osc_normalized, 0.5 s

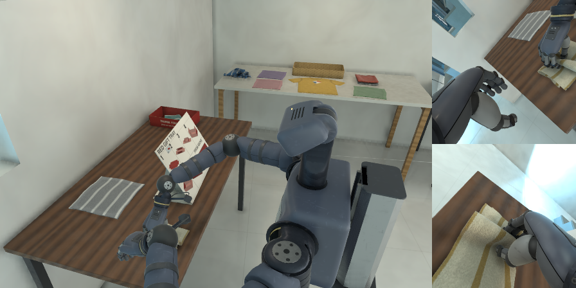R 555 14 799, 0 2 -100, 0 100 2, 10, tips 16 38 123, 21 63 125, 4 64 125, -13 61 122, -28 62 109. L 480 216 965, 14 -4 -99, -95 28 -14, 52, tips 15 -13 124, 21 -80 125, 4 -80 126, -13 -81 122, -27 -83 110. Base. Camera 47 696 1703, 32 -80 -50, -93 -36 -1

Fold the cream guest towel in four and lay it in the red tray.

[0.000, -0.001, 0.078, 0.000, 0.000, 0.000, 1.00, 0.000, 0.000, 0.000, 0.000, 0.000, 0.000, 0.000, 0.000, 0.000, 0.000, -0.006, -0.005, 0.000, 0.000, 0.000, 0.000, 0.000, 0.000, 0.000, 0.000, 0.000, -0.09, 0.000, 0.000, 0.000, 0.000, 0.000, 0.000, 0.000, 0.000, 0.000, 0.000, 0.000, 0.000, 0.000, 0.000, 0.000, 0.000, 0.000, 0.000]
